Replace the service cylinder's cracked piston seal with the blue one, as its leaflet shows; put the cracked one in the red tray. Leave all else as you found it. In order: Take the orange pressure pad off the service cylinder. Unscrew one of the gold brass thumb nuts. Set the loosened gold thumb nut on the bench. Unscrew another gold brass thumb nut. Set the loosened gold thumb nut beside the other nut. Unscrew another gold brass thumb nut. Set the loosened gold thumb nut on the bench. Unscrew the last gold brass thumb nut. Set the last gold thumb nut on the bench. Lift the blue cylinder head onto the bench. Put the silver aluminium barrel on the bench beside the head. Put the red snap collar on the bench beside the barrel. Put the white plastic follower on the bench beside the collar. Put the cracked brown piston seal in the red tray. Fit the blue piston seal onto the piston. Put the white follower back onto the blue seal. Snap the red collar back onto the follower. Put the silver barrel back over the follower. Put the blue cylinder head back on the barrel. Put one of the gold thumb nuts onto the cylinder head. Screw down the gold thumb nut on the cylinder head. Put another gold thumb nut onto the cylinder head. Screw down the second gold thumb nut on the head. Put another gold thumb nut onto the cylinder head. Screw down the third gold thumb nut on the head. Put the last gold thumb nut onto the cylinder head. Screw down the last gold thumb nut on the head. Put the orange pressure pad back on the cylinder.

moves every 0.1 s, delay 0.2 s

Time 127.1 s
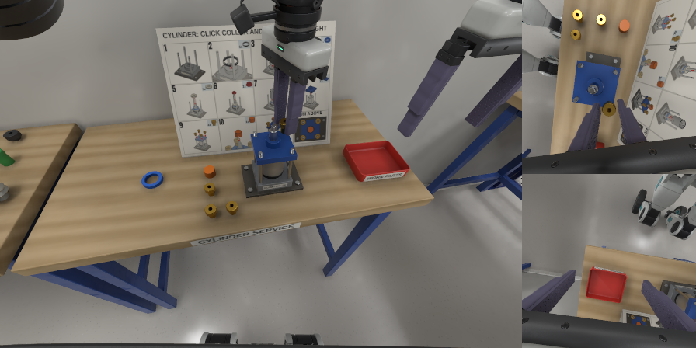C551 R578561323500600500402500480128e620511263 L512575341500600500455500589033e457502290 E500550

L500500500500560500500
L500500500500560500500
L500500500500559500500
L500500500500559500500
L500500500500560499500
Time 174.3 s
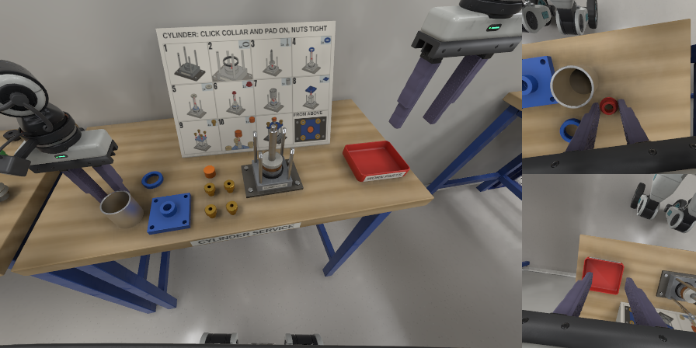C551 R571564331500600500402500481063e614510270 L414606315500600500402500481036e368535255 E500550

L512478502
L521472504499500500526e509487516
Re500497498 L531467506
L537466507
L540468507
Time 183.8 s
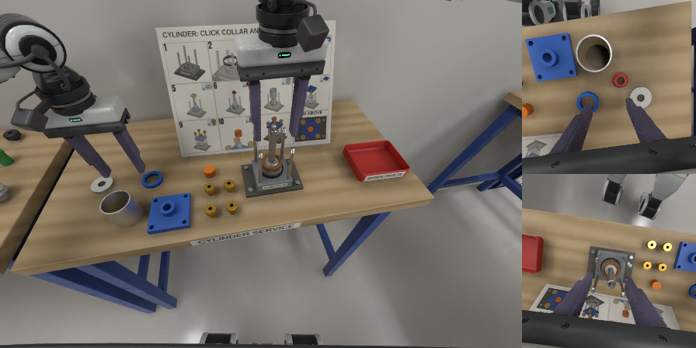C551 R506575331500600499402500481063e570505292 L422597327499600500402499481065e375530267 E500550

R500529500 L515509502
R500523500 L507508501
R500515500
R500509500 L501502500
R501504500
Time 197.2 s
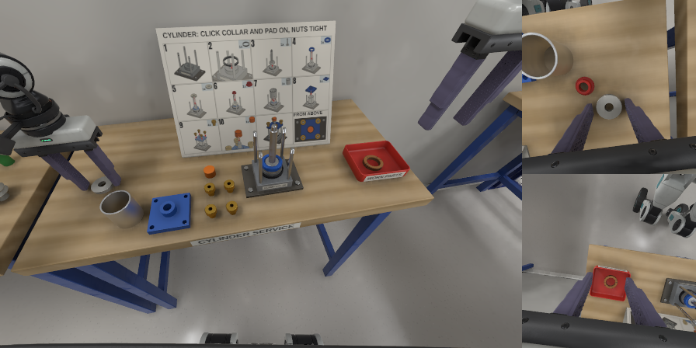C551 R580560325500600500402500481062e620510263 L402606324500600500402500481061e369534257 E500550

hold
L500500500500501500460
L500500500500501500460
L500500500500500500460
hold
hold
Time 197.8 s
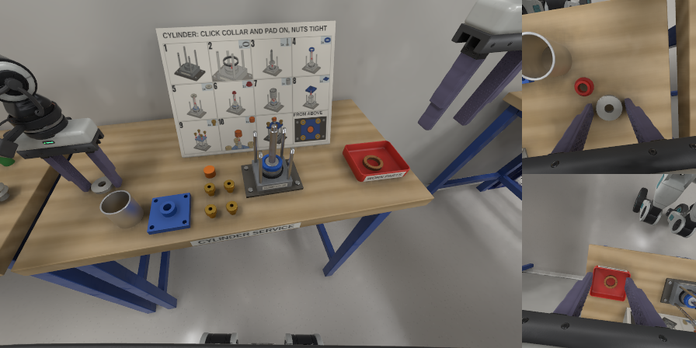C551 R580560325500600500402500481062e620510263 L402607324500600500402500482061e369535257 E500550

L500500500500500500490
L500499500500500500490
L500499500500500500490
hold
hold
hold
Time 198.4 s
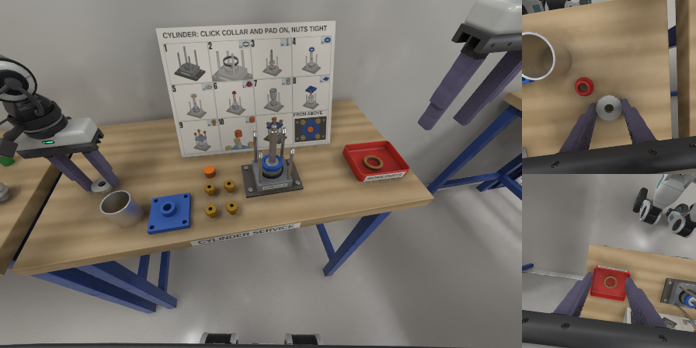C551 R580560325500600500402500481062e620510263 L402606324500600500402500481048e369535257 E500550

hold
L500496500
L501490501
L509482501
L518477501
L531474502500500500500
L541473502e513487521
L546473502e517485525
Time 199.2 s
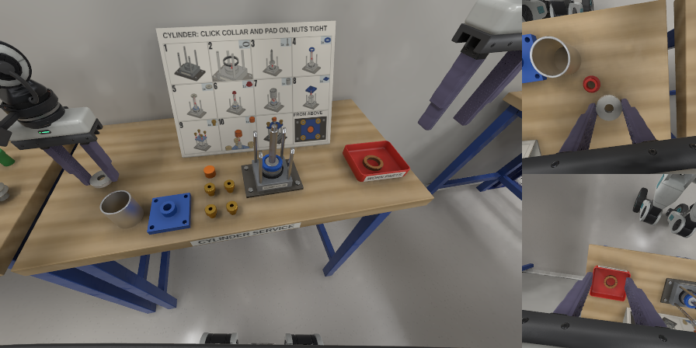C551 R580560325500600500402500481062e620510263 L406599324500600500402500481048e370533258 E500550

L548475503e519488526
L549477503e522489527
L549477503e525485526
L550478503
L550479503
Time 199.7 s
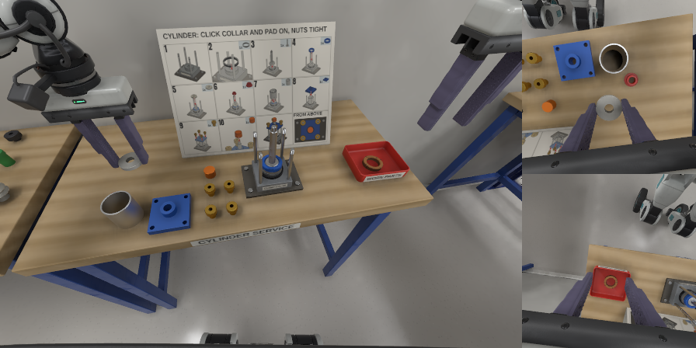C551 R580561325500600500402500481062e620510263 L430586326500600500402500481048e379527272 E500550

L550480503
L550480503
L551481503
L551482503
L552483503
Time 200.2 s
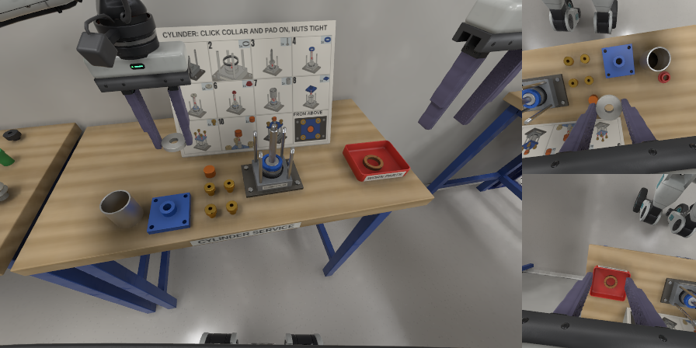C551 R580560325500600500402500481062e620510263 L458574328500600500402500481048e397518286 E500550

L552484503e544486513
L551485504e546486510
L550487504
L545492503
L538495502
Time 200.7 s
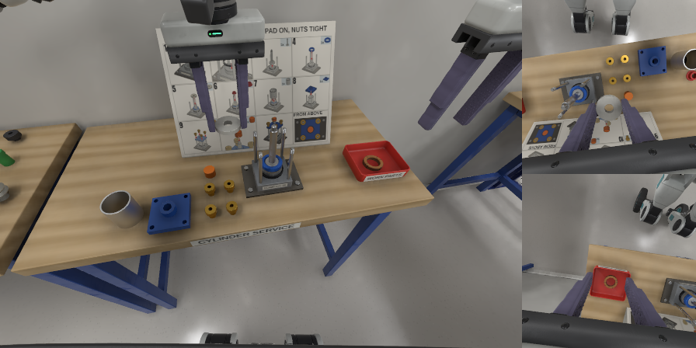C551 R580560325500600500402500481062e620510263 L486565329499600500402499481048e422512294 E500550

R500500500 L528501502
L519507502
L509513501
L503516500
L500514500
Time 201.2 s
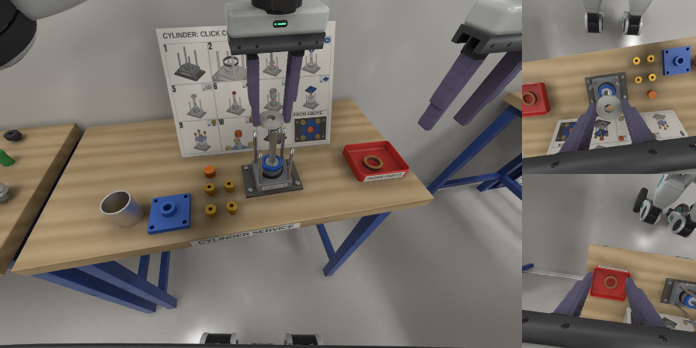C551 R580561325500600500402500481062e620510263 L504564331500600500402500481048e439511296 E500550

L500509500
hold
L500501500
hold
hold
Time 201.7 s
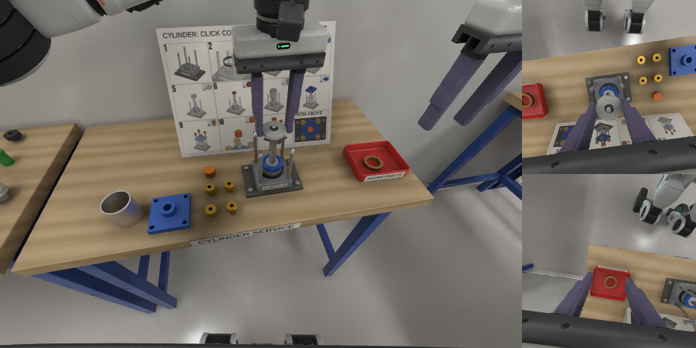C551 R580561325500600500402500481062e620510263 L505569331500600500402500481048e439514297 E500550

L500505500
L499511500
L499519500
L500526500
L500530500
L500530500
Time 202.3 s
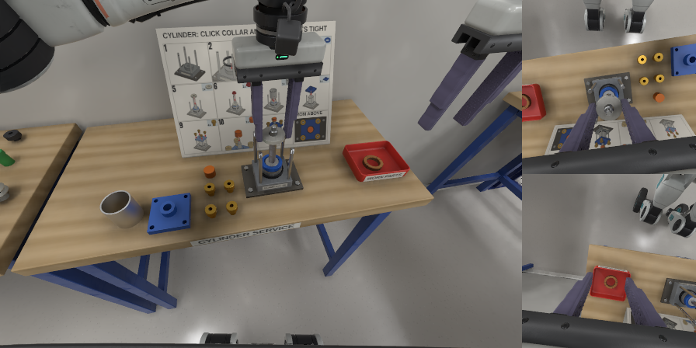C551 R580561325500600500402500481062e620510263 L505573331500600500402500481048e438516297 E500550

L500526500
L500521500
L500514500
L500508500
hold
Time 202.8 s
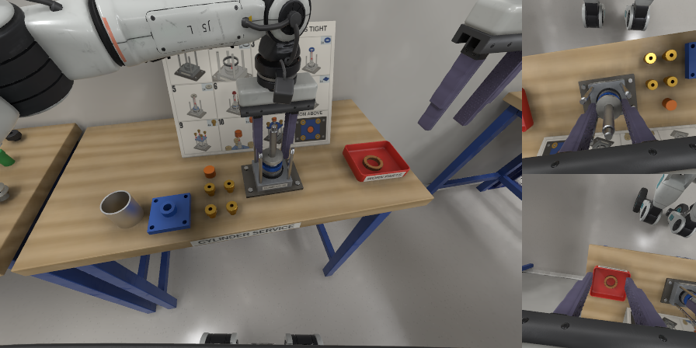C551 R580561325500600500402500481062e620510263 L505589331500600500402500481048e437523299 E500550

hold
L500500500
hold
L500500500500500500514
hold
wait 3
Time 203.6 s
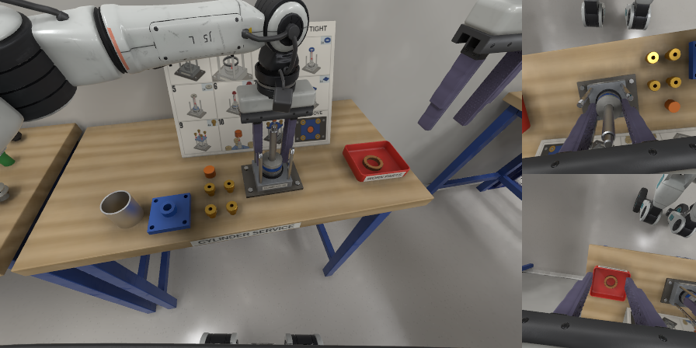C551 R580561325500600500402500481062e620510263 L505591331500600500402500481048e437524299 E500550

hold
L500499500
L500493500
L500485500
L500473500
L500463500
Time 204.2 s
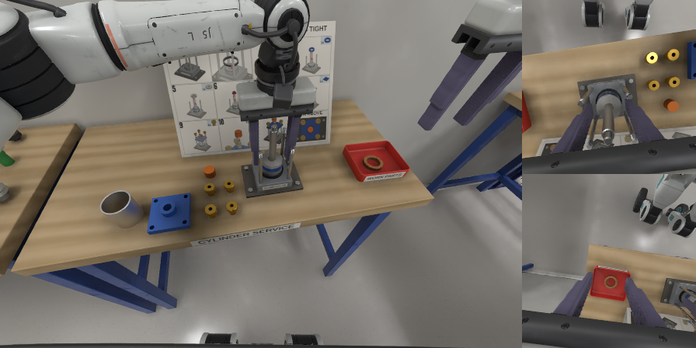C551 R580561325500600500402500481062e620510263 L505589331500600500402500481062e437524299 E500550

L500458500
L499459500500500500475
L494465499
L486472497
L471483495e474489495
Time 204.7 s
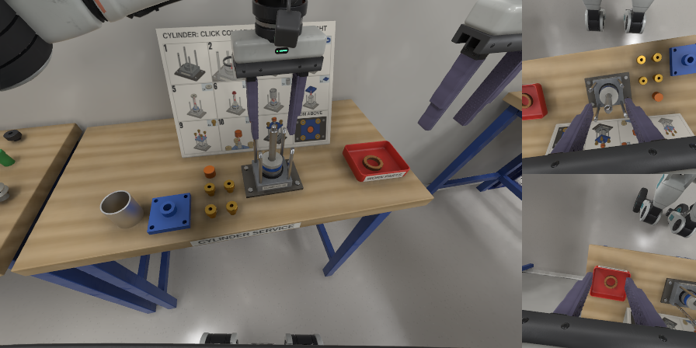C551 R580561325500600500402500481062e620510263 L505569331500600500402500481062e438515297 E500550

L459493494
L451503492
L448510491
L448515491
L449517491
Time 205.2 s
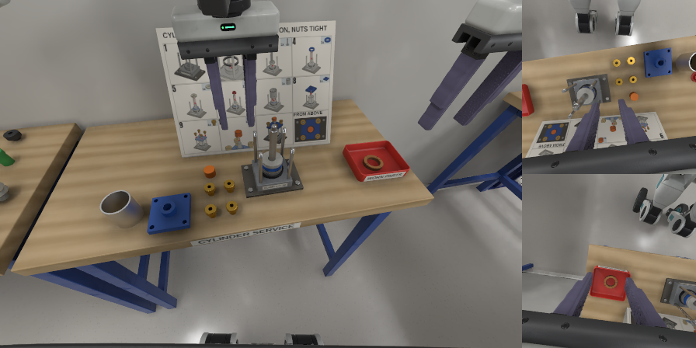C551 R580560325500600500402500481062e620510263 L488563328500600501402501481037e422511294 E500550

L450519491
L451521492e458513479
L451523492e462511477
L451523491
L452523492
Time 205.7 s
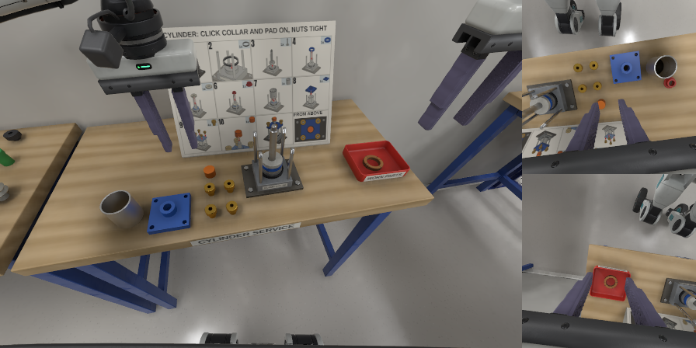C551 R580560325500600500402500481062e620510263 L458574323501600501402501481037e396518285 E500550

L452525492
L453526492
L454526492
L458525493
L463524493
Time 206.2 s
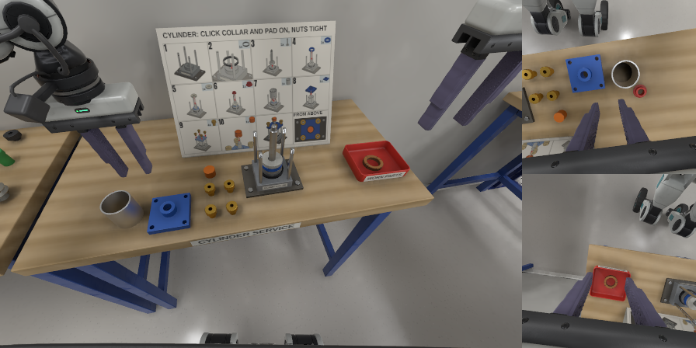C551 R580560325500600500402500481062e620510263 L432587318501600500402501481037e377527269 E500550

L470521495
L478517496
L487513498
L493509499
hold
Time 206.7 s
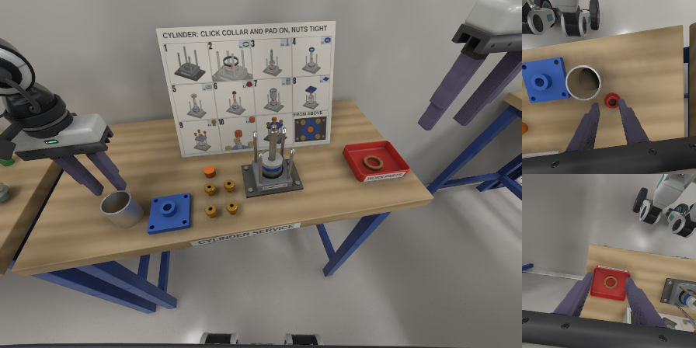C551 R580560325500600500402500481062e620510263 L415599315501600500402501481037e369533256 E500550

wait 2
L500500500
L500501500
L500506500
L500511500
L500512500
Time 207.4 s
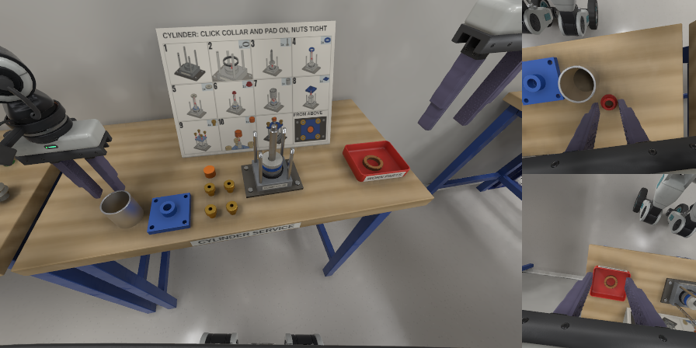C551 R580560325500600500402500481062e620510263 L414601315500600500402500481037e368534255 E500550

L500510500
L500505500
hold
L500500500
L500500500500500500463
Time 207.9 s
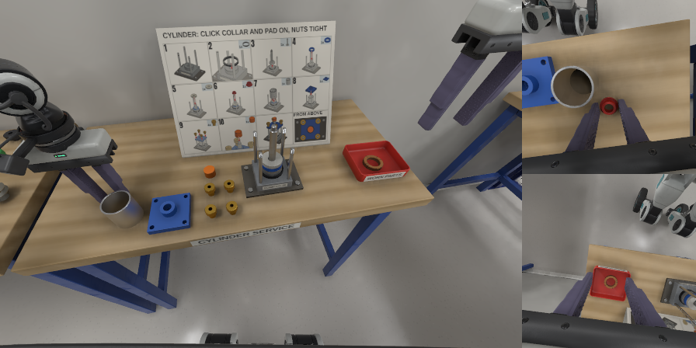C551 R580560325500600500402500481062e620510263 L414606315500600500402500481037e368535255 E500550

hold
hold
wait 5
L500496500
L500492500
L500484500e500492499
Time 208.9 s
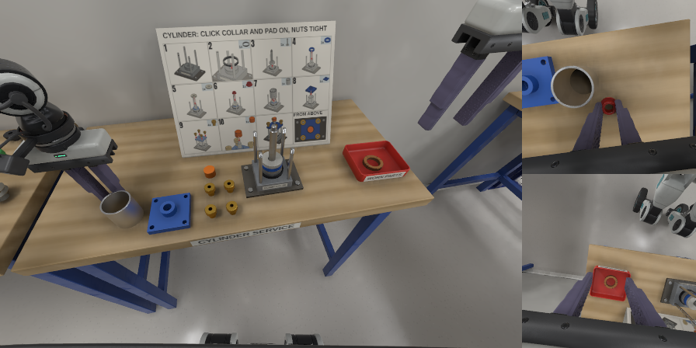C551 R580560325500600500402500481062e620510263 L414606315500600500402500481024e368535255 E500550

L501476500
L508468502
L517462503
L529462505
L539466507
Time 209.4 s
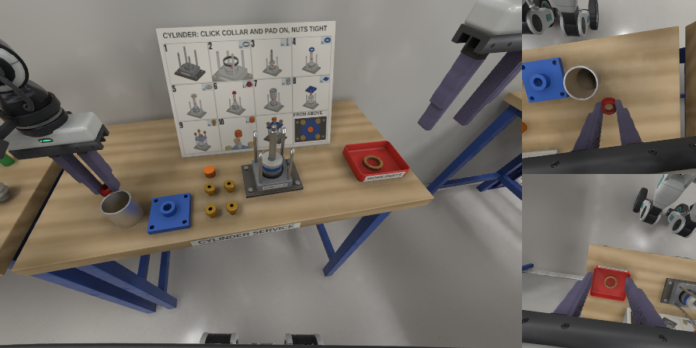C551 R580560325500600500402500481062e620510263 L414597315500600500402500481024e369532256 E500550

L545471508
L547475508e527482532
L549478508e530482531
L550480509e534482530
L551483509
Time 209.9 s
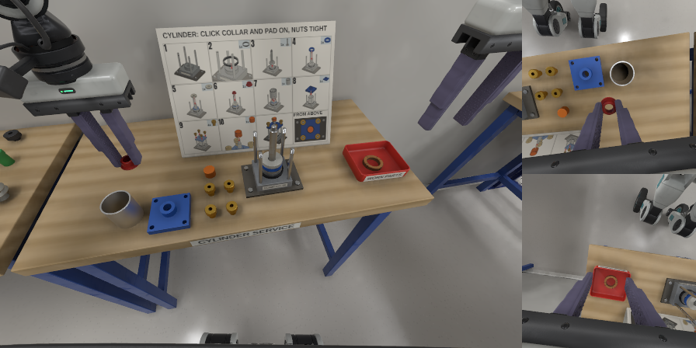C551 R580561325500600500402500481062e620510263 L436578319500600500402500481024e380523271 E500550

L551484509
L552485509
L552487510
L552489509
L553490509
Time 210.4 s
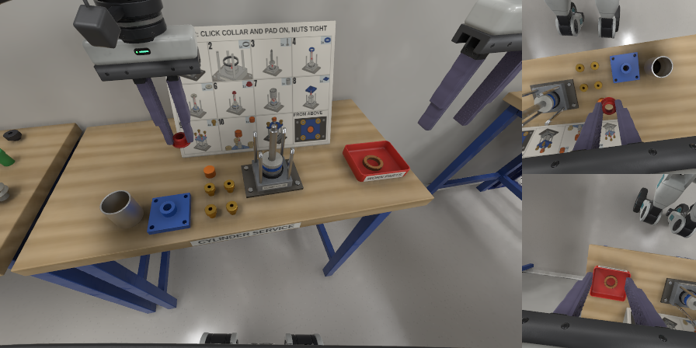C551 R580560325500600500402500481062e620510263 L464568324500600500402500481024e400515287 E500550

L552491509
L550493509
L543496508e543493505
L536498507
L527501506
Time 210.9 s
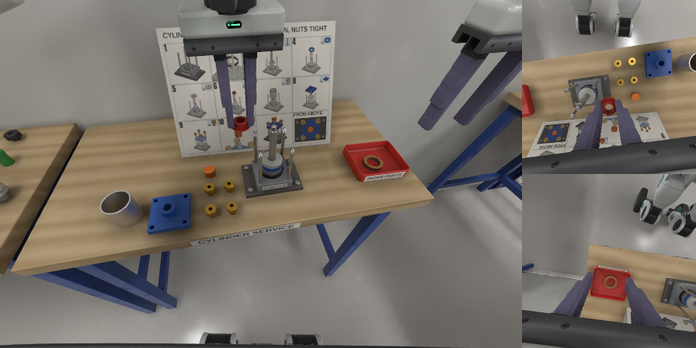C551 R580560325500600500402500481062e620510263 L492562328499600499402499481024e427511295 E500550

L518506504
L509512502
L502515501
L500513500
L499509500
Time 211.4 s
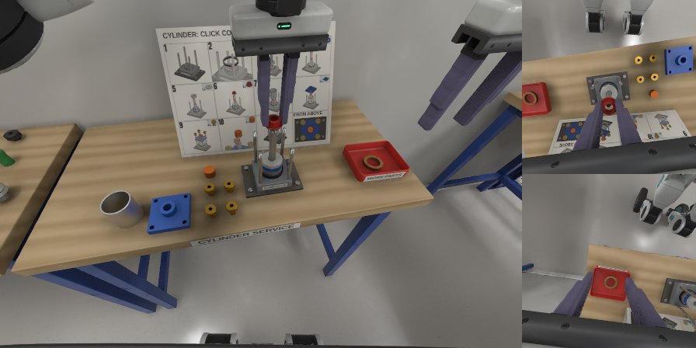C551 R580561325500600500402500481062e620510263 L505565331500600500402500481024e440511296 E500550

L500504500
hold
L500500500
hold
L500501500
L500506500
L500513500
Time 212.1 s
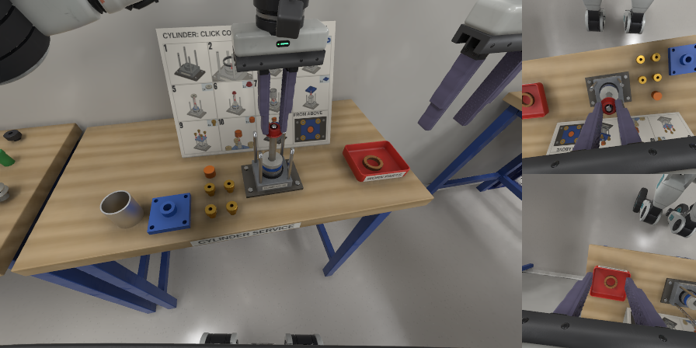C551 R580561325500600500402500481062e620510263 L505569331500600500402500481024e439513297 E500550

L500523500
L500531500
L500530500
L500525500
L500517500
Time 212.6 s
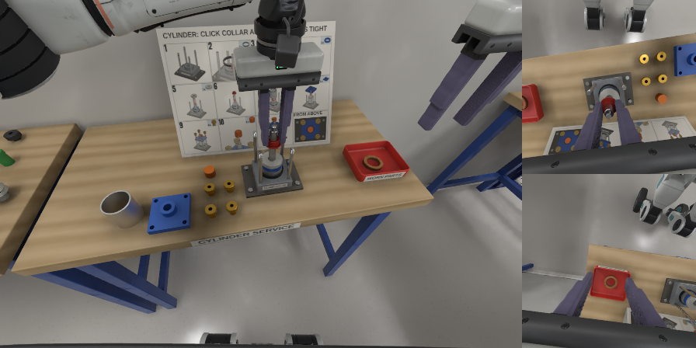C551 R580561325500600500402500481062e620510263 L505578331500600500402500481024e438518298 E500550

L500511500
L500508500
L500507500
L500507500
L500511500
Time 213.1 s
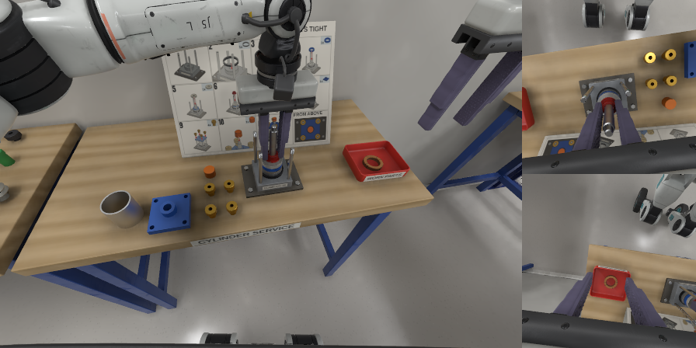C551 R580561325500600500402500481062e620510263 L505587331500600500402500481024e437522299 E500550

L500513500
L500515500
L500515500
L500514500
L500509500
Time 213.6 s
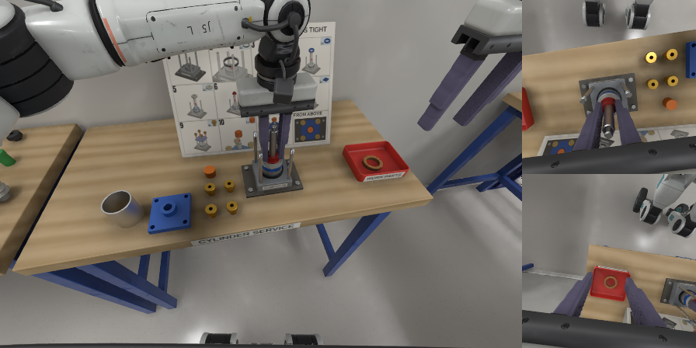C550 R580561325500600500402500481062e620510264 L505588332500600501402501481024e437523300 E500550

L500503500
L500499500
L500495500
L500494500
hold
hold
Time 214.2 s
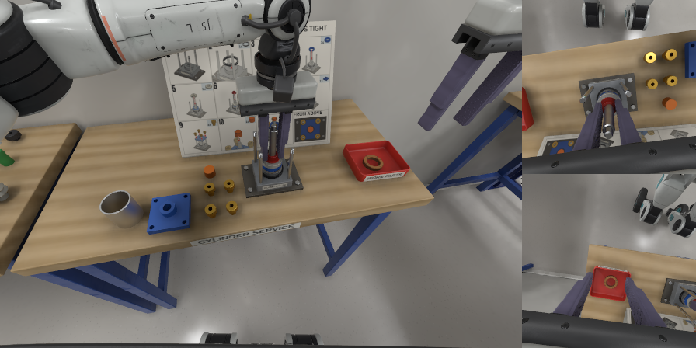C551 R580560325500600500402500481062e620510263 L505587331500600500402500481024e437522299 E500550

hold
L500502500
L500505500500500500512
hold
L500501500
hold
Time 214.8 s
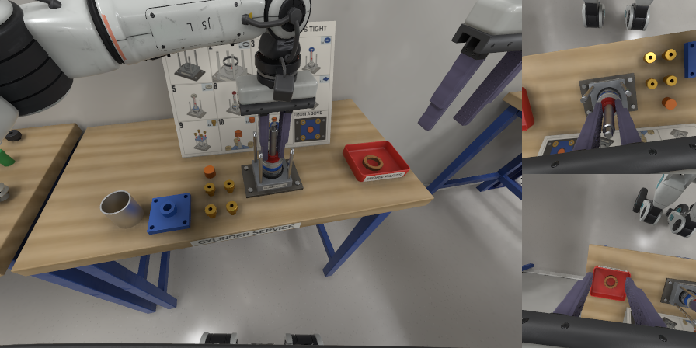C551 R580560325500600500402500481062e620510263 L505588331500600500402500481024e437523299 E500550

hold
hold
L500499500
L500494500
L500486500
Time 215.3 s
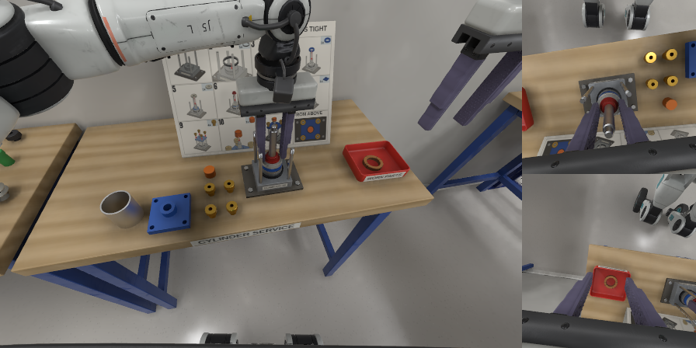C551 R580561325500600500402500481062e620510263 L505588331500600500402500481036e437523299 E500550

L500474500
L499465499500500500538
L494460498
L487459495
L474466491e478480493
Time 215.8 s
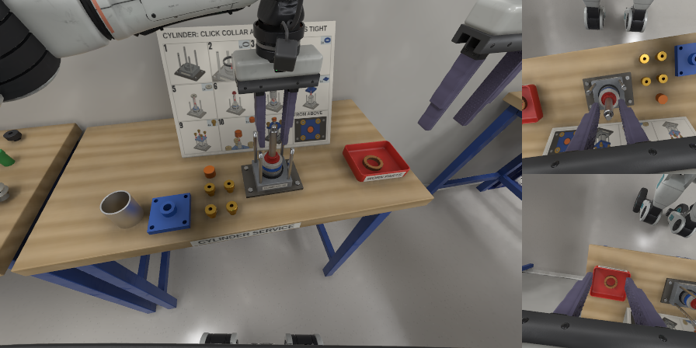C551 R580561325500600500402500481062e620510263 L505575331500600500402500481036e438518298 E500550

L463476487
L454487484
L450496483
L448504482
L448509482
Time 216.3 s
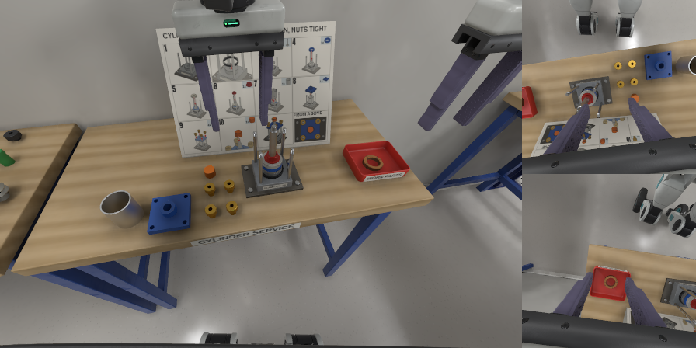C551 R580561325500600500402500481062e620510263 L489561326500600501402501481074e423510294 E500550

L448513482
L449516482e454512476
L450519482e457513473
L451521482e459516470
L452523483e462518468
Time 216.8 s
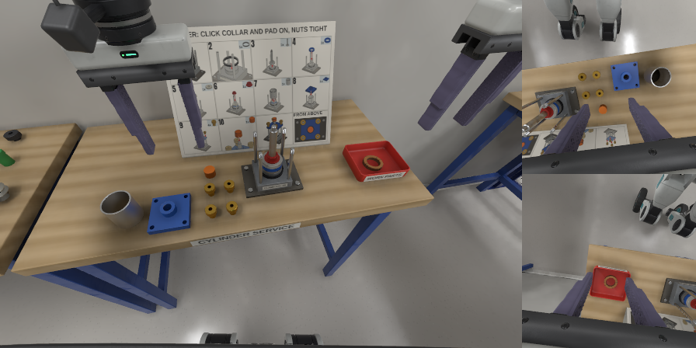C551 R580561325500600500402500481062e620510263 L459567315501600501402501481074e395515283 E500550

L453524484e466518466
L458525485
L463525487
L472523490
L480520493
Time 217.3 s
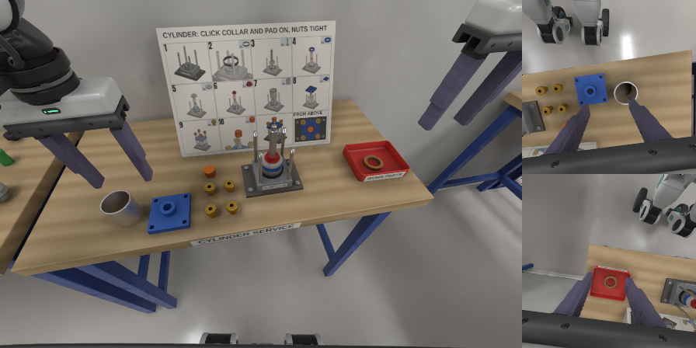C551 R580560325500600500402500481062e620510263 L436578307501600501402501481074e375524265 E500550

L489515496
L495510498
L498505500
hold
hold
